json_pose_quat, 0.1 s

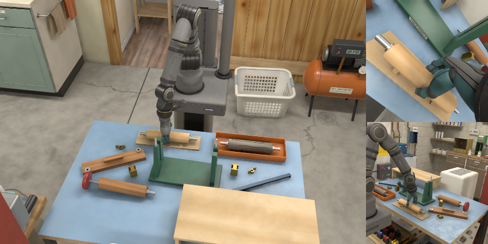R 369 -45 891, -34 0 -94, 94 1 -34, 37, tips 13 15 104, 20 64 105, 6 64 105. Base. Camera 1471 199 2024, -72 -12 -68, -16 99 0
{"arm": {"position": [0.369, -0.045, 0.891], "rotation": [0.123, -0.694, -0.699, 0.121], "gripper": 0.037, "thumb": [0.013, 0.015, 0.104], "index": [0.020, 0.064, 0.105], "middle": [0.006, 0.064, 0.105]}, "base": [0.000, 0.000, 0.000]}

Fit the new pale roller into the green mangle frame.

{"arm": {"position": [0.370, -0.045, 0.905], "gripper": 0.022, "thumb": [0.014, 0.033, 0.100], "index": [0.019, 0.054, 0.103], "middle": [0.005, 0.054, 0.102]}}
